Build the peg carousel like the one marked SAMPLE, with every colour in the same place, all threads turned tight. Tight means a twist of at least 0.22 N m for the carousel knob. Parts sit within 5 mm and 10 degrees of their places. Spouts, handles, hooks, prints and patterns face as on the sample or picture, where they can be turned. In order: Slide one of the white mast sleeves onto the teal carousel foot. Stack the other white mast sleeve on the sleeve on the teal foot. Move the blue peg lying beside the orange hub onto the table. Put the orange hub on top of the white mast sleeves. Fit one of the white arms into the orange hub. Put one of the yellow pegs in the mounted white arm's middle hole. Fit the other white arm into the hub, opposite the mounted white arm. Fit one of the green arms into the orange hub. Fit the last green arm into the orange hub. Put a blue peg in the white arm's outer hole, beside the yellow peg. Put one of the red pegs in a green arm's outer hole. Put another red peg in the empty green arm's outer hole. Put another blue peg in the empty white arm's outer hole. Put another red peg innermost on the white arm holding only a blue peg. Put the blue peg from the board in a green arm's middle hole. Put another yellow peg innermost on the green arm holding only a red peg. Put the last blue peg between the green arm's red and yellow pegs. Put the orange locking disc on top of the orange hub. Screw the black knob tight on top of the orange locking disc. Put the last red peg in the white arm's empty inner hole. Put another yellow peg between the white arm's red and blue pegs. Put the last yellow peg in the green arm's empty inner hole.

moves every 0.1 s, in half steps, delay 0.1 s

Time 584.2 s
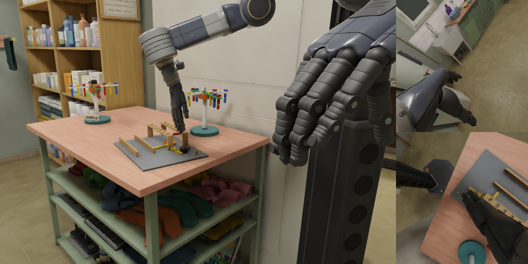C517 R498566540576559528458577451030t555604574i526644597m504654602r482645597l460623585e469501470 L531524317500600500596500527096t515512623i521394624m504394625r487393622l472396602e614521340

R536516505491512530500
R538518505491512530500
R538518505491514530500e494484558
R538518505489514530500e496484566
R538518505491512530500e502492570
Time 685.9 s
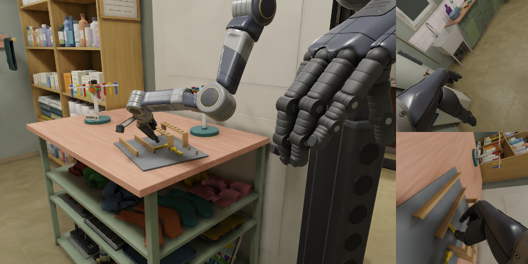C517 R454594531548582532445500583011t515528625i515565625m506543575r490540566l478539559e511540454 L531524317500600500596500527096t515512623i521394624m504394625r487393622l472396602e614521340

hold
hold
R510510508
R516524513
R521528515
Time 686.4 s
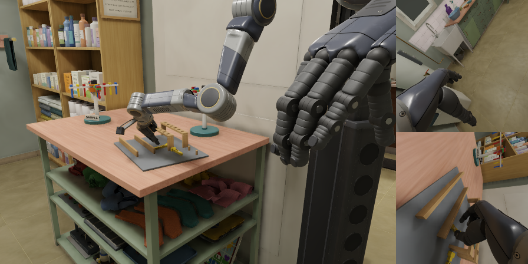C517 R455596532548582532445500583011t515528625i515565625m506543575r490540566l478539559e513541455 L531524317500600500596500527096t515512623i521394624m504394625r487393622l472396602e614521340

R518526513
R512516510
hold
hold
hold
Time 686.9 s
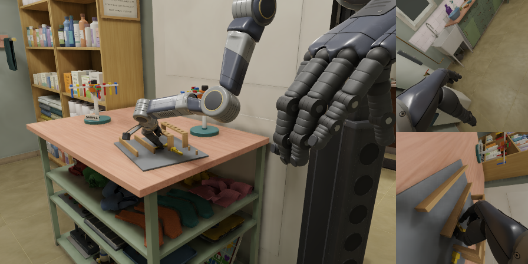C517 R458600534548582532445500583011t515528625i515565625m506543575r490540566l478539559e515543457 L531524317500600500596500527096t515512623i521394624m504394625r487393622l472396602e614521340

Rt500506500i500496500
hold
Rt500506500i500495500
Rt500506500i500495500
Ri501495500
Rt500503499i500498499
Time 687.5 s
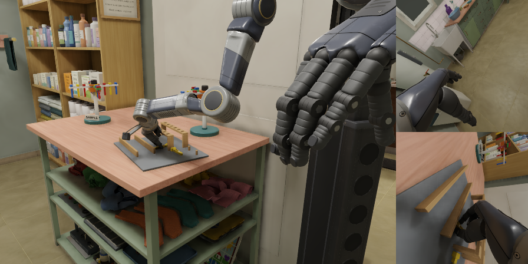C517 R458600534548582532445500583002t515535625i515560626m506543575r490540566l478539559e515543457 L531524317500600500596500527096t515512623i521394624m504394625r487393622l472396602e614521340

Rt500505498i500496498m500500498r500500498l501500499
Rm500500497r500500497l501500497
Rt500506498i501494499m500500497r500500497
Rm500500497r500500497
Rt501506499m500500497l500501498
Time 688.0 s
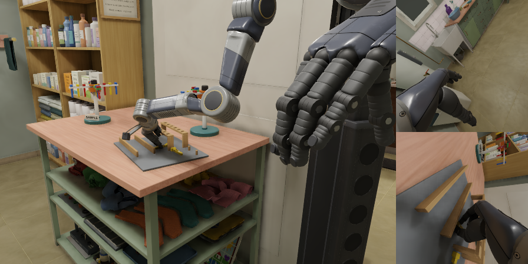C517 R458600534548582532445500583000t515536624i516560626m506543572r490540563l479539557e515543457 L531524317500600500596500527096t515512623i521394624m504394625r487393622l472396602e614521340

hold
Rm500500498r500501499
R502494502
R502480502
R498470498e492494488
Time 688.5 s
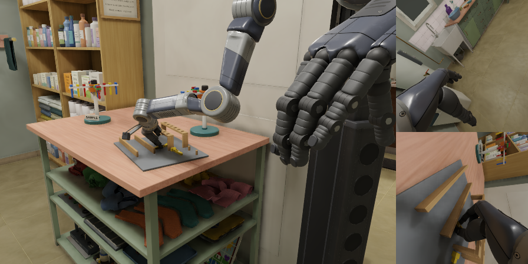C517 R458599534548582532445500583000t515536625i516560626m506544568r490541561l479540555e515543456 L531524317500600500596500527096t515512623i521394624m504394625r487393622l472396602e614521340

R490468494
R478474487
R465486479
R463486473500496500500
R471476475500492500500
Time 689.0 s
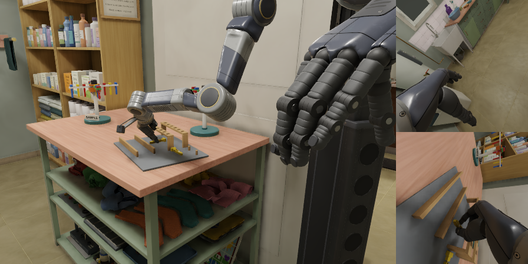C517 R452593530548582532444500583000t515536625i516560626m506544568r490541561l479540555e510539453 L531524317500600500596500527096t515512623i521394624m504394625r487393622l472396602e614521340

R475470471498482500500
R471476461498472498500
R465482455498466498500
R462486453498464500500
R462494451500464500500e518502487
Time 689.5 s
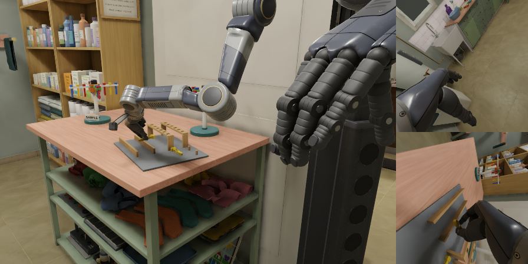C517 R442587520540582541427502568000t515536625i516560626m506544568r490541561l479540555e514540450 L531524317500600500596500527096t515512623i521394624m504394625r487393622l472396602e614521340

R462500451500466498500
R462508451498466498500
R464516451498464498500
R464524453498464500500
R464532453498464500500
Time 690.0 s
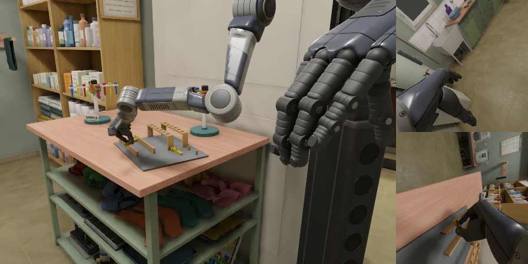C517 R431589506526582552408504540000t515536625i516560626m506544568r490541561l479540555e517541449 L531524317500600500596500527096t515512623i521394624m504394625r487393622l472396602e614521340

R467536455500466498500
R469534459500468498500
R473528465498474500500
R481520477498482500500
R492510488498490500500
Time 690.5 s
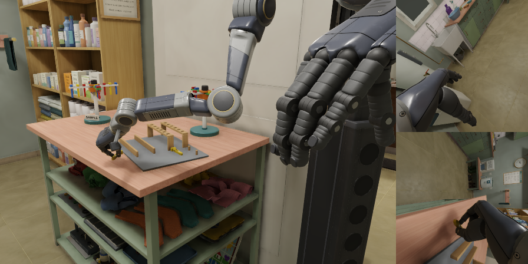C517 R421597495511582557401505512000t515536625i516560626m506544568r490541561l479540555e517542451 L531524317500600500596500527096t515512623i521394624m504394625r487393622l472396602e614521340

R498502498
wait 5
R500500502
hold
hold
hold
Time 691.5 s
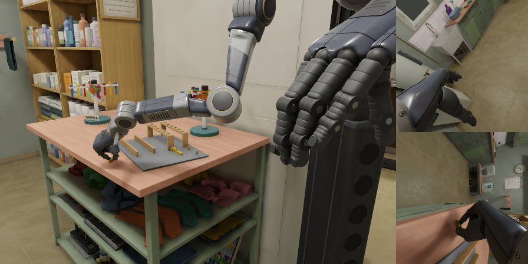C517 R420598494509582557401505509000t515536625i516560626m506544568r490541561l479540555e517542451 L531524317500600500596500527096t515512623i521394624m504394625r487393622l472396602e614521340

R502506502
R502512502502498500500
R502516502
R502514502
R502508502500500502500
hold
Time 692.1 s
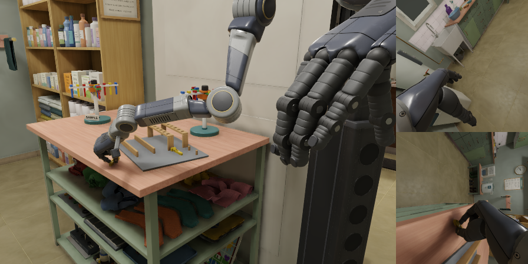C517 R420602494509581557400505509000t515536625i516560626m506544568r490541561l479540555e517542452 L531524317500600500596500527096t515512623i521394624m504394625r487393622l472396602e614521340

hold
hold
Rt501503499i500497499
Rt501500500i500499500
Rt500499500i500502500
Rt500497500i500503500
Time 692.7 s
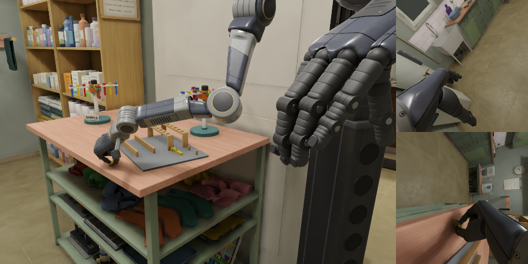C517 R420602494508581557400504509002t516535625i516560626m506544568r490541561l479540555e517542452 L531524317500600500596500527096t515512623i521394624m504394625r487393622l472396602e614521340

Rt500496500i500504500
Rt499492500i499507500m500500502r500500501l500500501
Rt499491499i499507499r500500502l500499502
Rt500493499m500500502r500499503l500499503
Rm500500502r500499503
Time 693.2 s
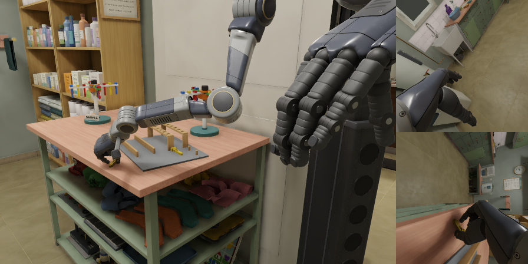C517 R420602494508581558400504509015t515526625i515568625m507544570r491541563l479540557e517542452 L531524317500600500596500527096t515512623i521394624m504394625r487393622l472396602e614521340

Ri500501500m500500502l500500502
R500492498m500500502r499500502
R500482490m500500502
R500476488492500500500m500500502r500500501e497492484
R500478498480502501500
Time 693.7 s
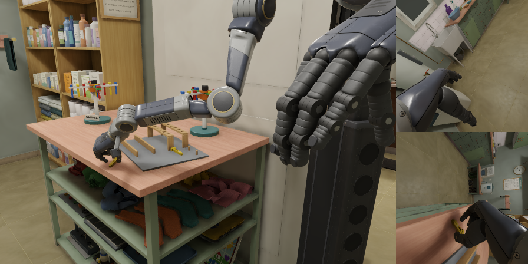C517 R420599493508582557400504508018t515524624i515570625m507543573r490540566l478539559e518541450 L531524317500600500596500527096t515512623i521394624m504394625r487393622l472396602e614521340

R500486510470502503500
R503492520466500503500
R505494524464500505500
R503496524462502505500
R503498522462502503500
